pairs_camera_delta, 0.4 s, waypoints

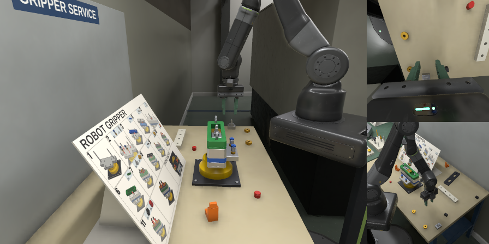R 209 -47 1036, 3 95 31, -99 -1 14, 39. Base. Camera 1201, -3 -95 -32

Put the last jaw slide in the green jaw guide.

position x=+40 y=+22 z=+140 rotation rx=+0.4 ry=+0.4 rz=+0.1
